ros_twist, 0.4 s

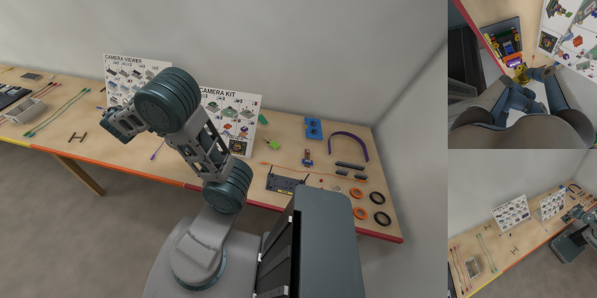R 158 -336 196, -63 -26 -73, -58 -48 66, 0, tips 0 21 129, 23 0 161, 0 -19 96, -23 0 161. Base. Head -74 50. Camera -40 89 749, 17 -61 -77, -96 -27 0

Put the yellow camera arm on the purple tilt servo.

twist: {linear: {x: -0.148, y: -0.006, z: -0.030}, angular: {x: -0.61, y: -0.01, z: -0.84}}
gripper: {position: 0.000}
thumb: {thumb_x: 0.000, thumb_y: 0.000, thumb_z: 0.000}
index: {index_x: 0.000, index_y: 0.000, index_z: 0.000}
middle: {middle_x: 0.000, middle_y: 0.000, middle_z: 0.000}
ring: {ring_x: 0.000, ring_y: 0.000, ring_z: 0.000}
cmd_vel: {linear: {x: 0.000, y: 0.000}, angular: {z: 0.000}}
head: {pan: 0.00, tilt: 0.00}
